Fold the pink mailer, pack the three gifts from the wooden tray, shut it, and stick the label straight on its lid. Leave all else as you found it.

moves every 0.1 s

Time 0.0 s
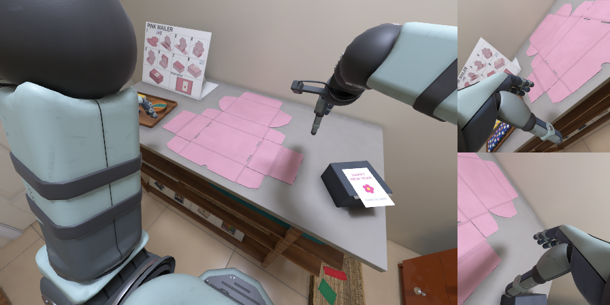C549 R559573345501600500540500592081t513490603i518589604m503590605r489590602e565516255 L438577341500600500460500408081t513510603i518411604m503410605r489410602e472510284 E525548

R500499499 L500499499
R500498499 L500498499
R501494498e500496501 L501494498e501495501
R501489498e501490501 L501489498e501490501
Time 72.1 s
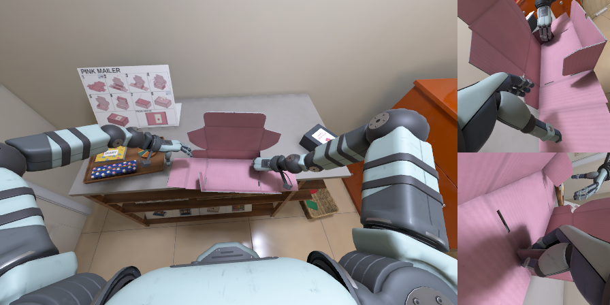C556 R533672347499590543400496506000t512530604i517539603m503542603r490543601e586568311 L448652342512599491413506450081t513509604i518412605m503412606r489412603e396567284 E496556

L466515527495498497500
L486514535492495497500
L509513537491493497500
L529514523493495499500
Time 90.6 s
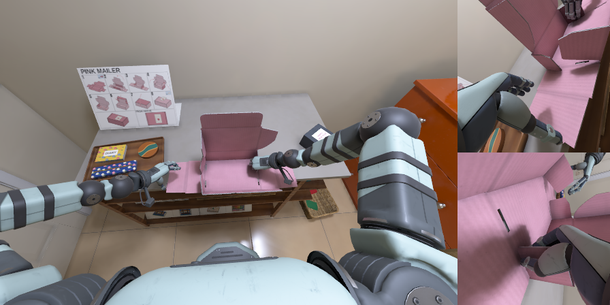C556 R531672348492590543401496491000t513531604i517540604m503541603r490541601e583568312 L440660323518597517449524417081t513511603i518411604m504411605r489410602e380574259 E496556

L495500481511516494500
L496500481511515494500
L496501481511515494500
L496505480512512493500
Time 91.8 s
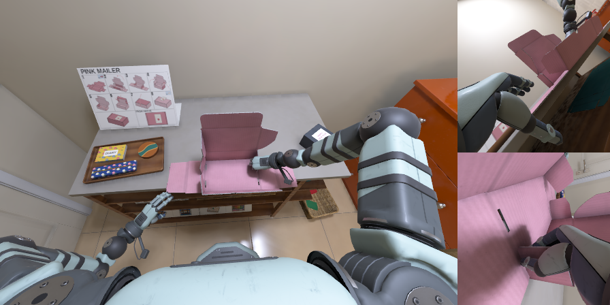C556 R531672348492590543401496491000t513531604i517540604m503541603r490541601e583568312 L438674299544565561461576448081t513511603i518411604m504411605r489410602e385606251 E496556

L501545491504495496500e528554475
L500542507e526542481
L499531523500498500500e522528491
L498507529e505505502
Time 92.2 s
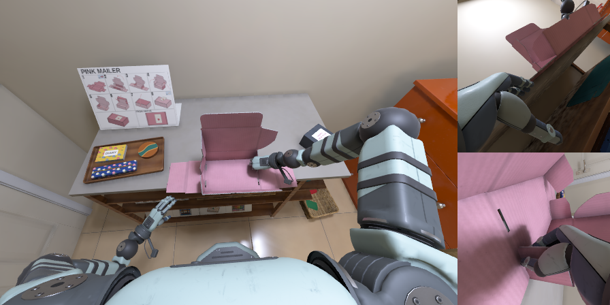C556 R531672348492590543401496491000t513531604i517540604m503541603r490541601e583568312 L438690302544561566466579449081t513511603i518411604m504411605r489410602e396625244 E496556

L498483526499501501500
L499463517499503501500
R503514498 L503454508498505501500
R503514498 L509450504497507503500
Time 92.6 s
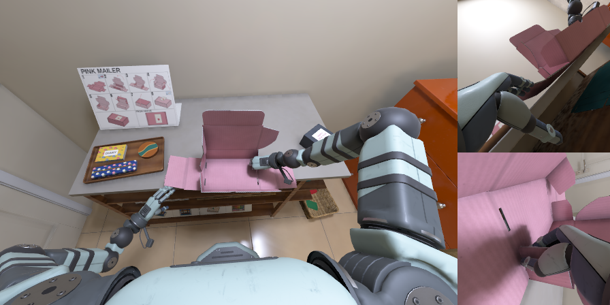C556 R531672348492590543401496491000t513531604i518540604m503541603r490541601e583568312 L438677308546562564464578449081t513511603i518411604m504411605r490411603e388612247 E496556

L513450505495510505500
L518452507493512506500e477446488
L522454509491514508500m500495499e482451483
L524461510490514511500m500493499e489463485
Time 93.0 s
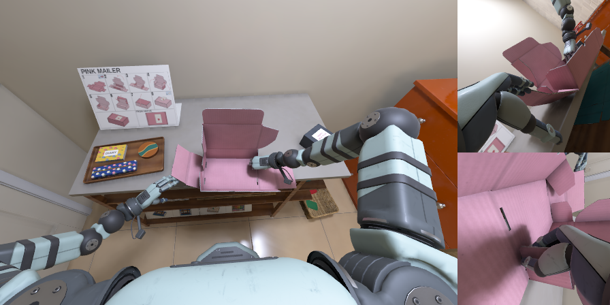C556 R531672348492590543401496491000t513531604i518541604m503541603r490541601e583568312 L445656310549573547448568449081t513511603i518411604m504414606r489410602e378591243 E496556

L524468511489512513500m499492499
L524474513488510514500m499493499
L524477516488508515500
L525480517487507515500
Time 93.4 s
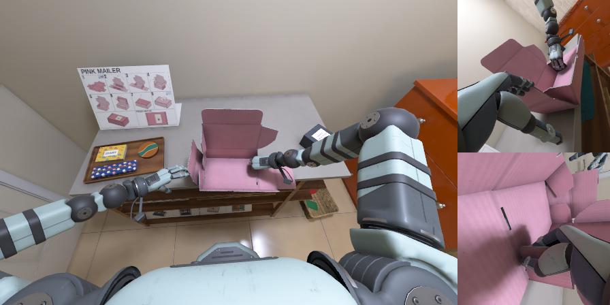C556 R530672348492590543401496491000t513531604i518541604m503541603r490541601e583568312 L454647315538588528429547447081t513511603i519411604m503409605r489410602e377583244 E496556

L526483517487506513500
L526486514486504509500
L524489510485501504500i498499499
L517493507489500501500i497498499m501498499
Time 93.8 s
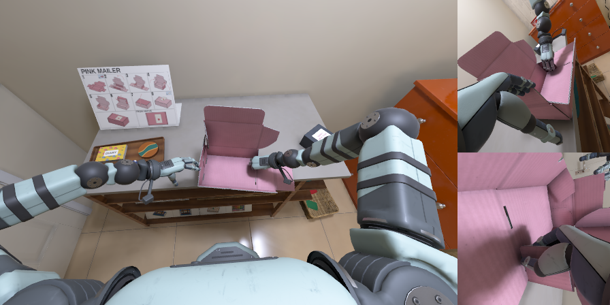C556 R531672348492590543401496491000t513531604i517541604m503541603r490540601e583568312 L462642318530595509423530444081t513511603i519414605m502411605r489410602e380579258 E496556

Li497495498
Lm503494499
Li496492497
Li496492497m504493499
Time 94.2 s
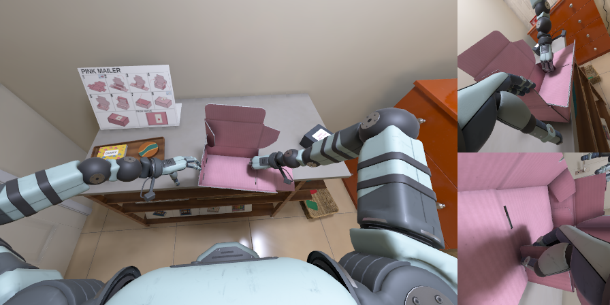C556 R531672349492590543401496491000t513531604i517541604m503541603r490540601e583568312 L464642319530595506423528443081t513511603i519415605m501412605r489410602e381578260 E496556

Li495491496
Li495491496m505493499
L509502502500497500500i495490496
L516504501501493500500i494490496
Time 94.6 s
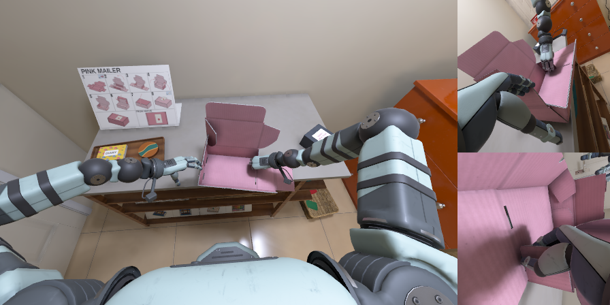C556 R531672349492590543401496491000t513531604i517541604m503541603r490540601e583568312 L465642319529595507424528441081t513511603i519413605m501411605r489410602e381578261 E496556

L522505500502490499500i494491496m506493500
L523505499502489500500t500496501i493496498m506498500r500504500
L526508499503487500500t500499500i493495497m507496500r500501500
L528514498504484501500t500497501i495499500m505500500r500503500
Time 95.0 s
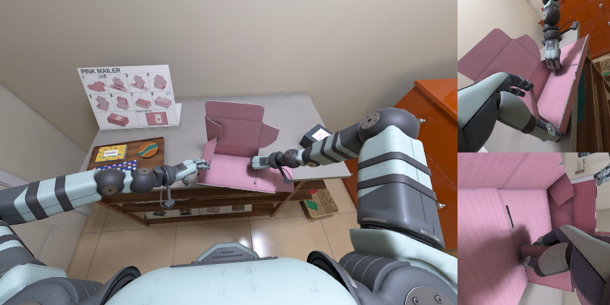C556 R531672349492590543401496491000t513532604i517542604m503541603r490540601e583568312 L473645318527595516435530430081t513509604i515413604m506408605r489412602e383581264 E496556

L528517498504484501500i497500500m503501500
L524517499504485501500t500497501i499502501m499502500r500500499
L519515499505488502500t500496501i502504501m498507501r500502500e516531513
L513512500504490503500t500496500i503503500m498507500r500504500e514529508
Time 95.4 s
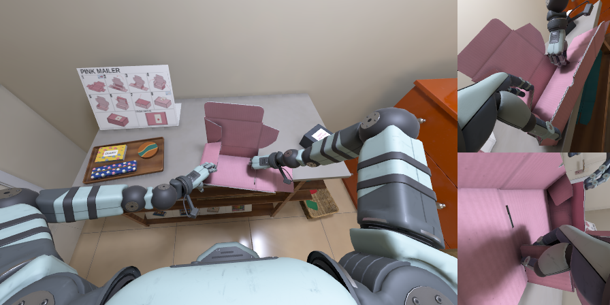C556 R530672348492590543401495491000t513532604i517542604m503541603r490540601e583568312 L481650318521594527448534421080t513506604i515415605m504410605r489414602e389592272 E496556

L508509501503493502500t500495500i504505500r500506500e511520506
L505508503501496501500t500495500i502500500m499506500r500505500e508511505
L504507504500498501500t500495500m499507501r500505500e506507504
L504505505499497500500t500496500m499508501r500505500
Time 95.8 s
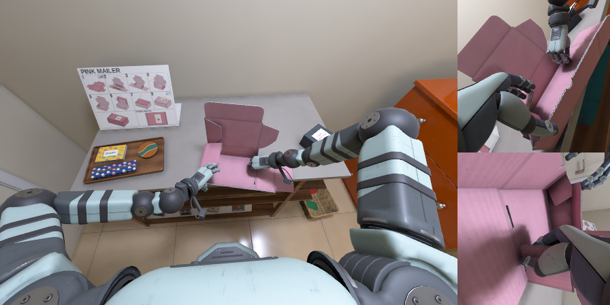C556 R530672349492590544401495491000t513532604i517542605m503541603r490540601e583568312 L483652319518593531452536420071t513500605i518416605m504416604r489420602e392598274 E496556

L503505504498498501500t500495500m499507501r500505500
L503506504497499502500t500495500m499507501r500505500
L503507504496500502500t500495500m499506501r500505500
L503509503495500503500m499506501
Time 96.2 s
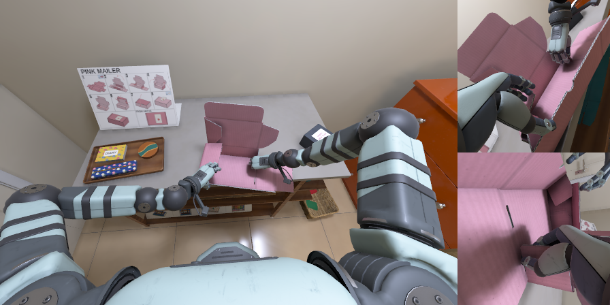C556 R530672349492590544401496491000t513532604i517542605m503541603r490540601e583568312 L484652321517594529453534418064t513495605i518416605m504421604r490426602e394597277 E496556

L503513502493500504500m500506501
L502517502491500505500m500506501
L500521501488500507500t500496500i500503501m501502502r500499500
L498525501484501510500t500488499i500508501m501503502
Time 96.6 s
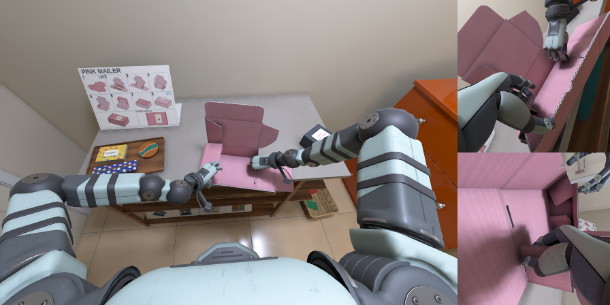C556 R531672349492590544401496491000t513532603i517542605m503541603r490540601e583569313 L485653322513596523453526416060t513493604i518417605m503424601r490427602e397593283 E496556

R504515496 L496528501482501511500t501480498i500513502m501506504
R504516496 L493532500481500512500t501480497i500514500m500508504
R504517496 L488535499482504511500t499511501i500504499m500501506
R501503504499500500500 L500502504499500500500t499515501i500501498m499506507r499501502
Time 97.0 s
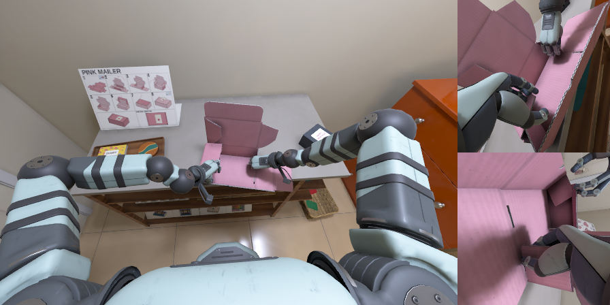C556 R530672350491589544401495491000t513532603i517543605m503542603r490541601e581569314 L484653324505599510449511415041t513481604i518430606m504425599r491428601e402586291 E496556

Lm499506508
Lm499507507
Lt500502500r500501500
hold
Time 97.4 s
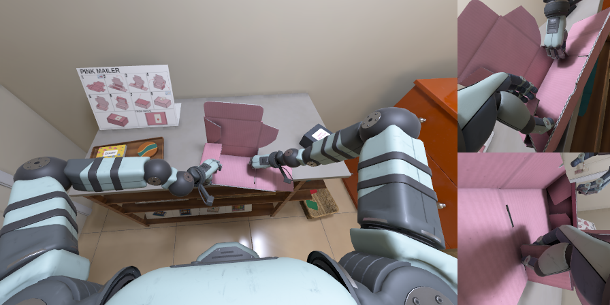C556 R530671349492590544401495491000t514533603i518543605m503542604r490541601e582568312 L485650323508599515452517414049t513492604i518429605m504432606r490429603e401586288 E496556

L498510499m499500502
R500506501 Lm499499501
R500509501
R500512501 Lm499498501
R500513501 Lm499498501
